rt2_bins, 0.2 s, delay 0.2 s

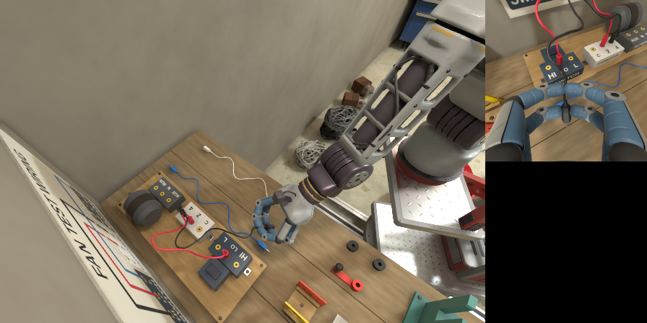R 743 347 90, 60 42 -68, 58 -81 1, 0, tips 18 -8 130, 18 5 130, -18 12 129, -18 -13 129. Base. Camera 711 554 655, 18 -57 -80, -97 -24 -5

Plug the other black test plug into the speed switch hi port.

0 131 139 134 146 105 125 255 128 128 128 128 128 128 128 128 128 128 128 128 128 128 128
